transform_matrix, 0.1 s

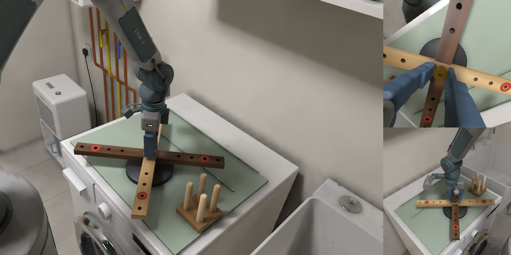R 507 -61 94, 0 0 -100, 82 57 0, 28. Camera -26 -540 716, 67 43 -60, 60 -79 10
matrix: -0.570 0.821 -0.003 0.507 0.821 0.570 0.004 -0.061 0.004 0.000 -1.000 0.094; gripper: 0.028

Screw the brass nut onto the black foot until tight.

matrix: -0.083 0.997 -0.002 0.509 0.997 0.083 -0.004 -0.068 -0.004 -0.003 -1.000 0.094; gripper: 0.001
